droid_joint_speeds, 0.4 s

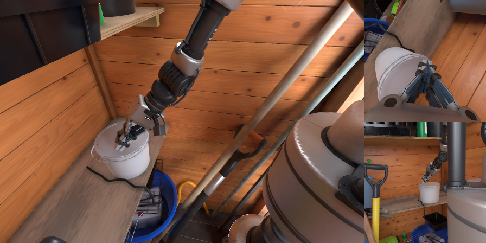R joints -39 45 107 115 26 -53, 441 465 185, 20 67 -71, 21 68 71, 0. Torso joints 257. Camera 56 496 551, 64 -42 -65, -56 -83 0

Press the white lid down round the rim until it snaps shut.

[0.09, -0.25, 0.36, 0.07, 0.08, -0.17, 0.67, 0.000]
